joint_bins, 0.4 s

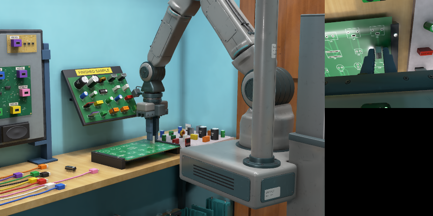R joints -9 34 1 114 -1 32 -3, 514 83 42, -1 0 -100, 25 -97 0, 16. Torso joints 510. Base. Camera -937 1014 407, 82 -55 -15, -56 -83 0

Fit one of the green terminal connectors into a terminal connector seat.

128 120 128 127 128 136 128 36 128 128 128 128
